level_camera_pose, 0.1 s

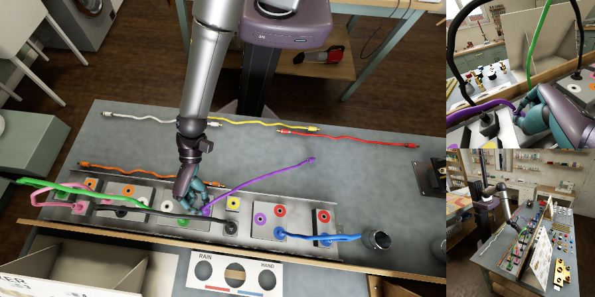R -53 580 83, 50 68 -54, -74 -1 -68, 2, tips 16 34 124, 16 57 125, 7 45 63, -10 44 56, -22 42 51. Base. Camera 1506, 1 91 42, 100 -1 0
R487645271550568446426499432002t500500500i500500500m500500500r500500500l500500500 B500500500

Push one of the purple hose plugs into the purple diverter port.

R487648271550568446426500432000t505537481i507467481
